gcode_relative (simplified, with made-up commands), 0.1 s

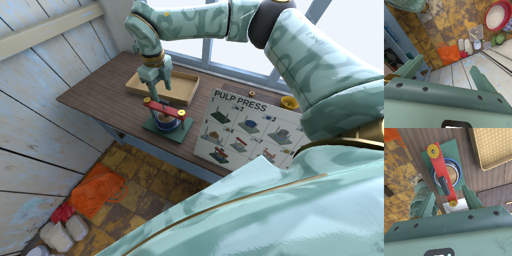R 534 -108 214, -1 0 -100, 52 -85 0, 64. L 326 554 330, 0 0 -100, 0 100 0, 110. Base. Head -28 58. Camera 152 -32 557, 47 -25 -85, -47 -88 0

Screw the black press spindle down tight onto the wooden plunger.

T1 G91 G1 X2.9 Y-14.3 Z10.4 A0.0 B0.0 C0.0 S70.0
